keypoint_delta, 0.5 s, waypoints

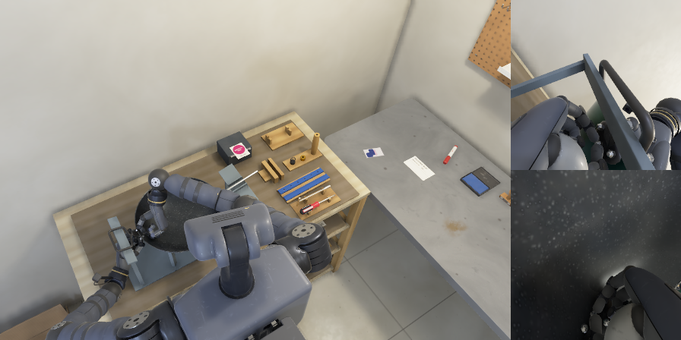R -369 1309 740, -71 51 -48, 68 67 -29, 0, tips 17 36 106, 19 54 107, 7 44 65, -10 42 58, -22 41 52. L -371 1314 745, 79 -37 48, 52 -1 -86, 0, tips 18 -37 107, 19 -55 108, 7 -44 68, -10 -41 60, -22 -41 55. Base. Camera 1478, 1 78 62, 100 -2 0

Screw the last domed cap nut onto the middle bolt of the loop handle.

R505501497500496495488509530t500496500i499505500m500499503r501498503l500499503 L501499500t500497499i500502499m500500500r500500500l500500500 B500500500
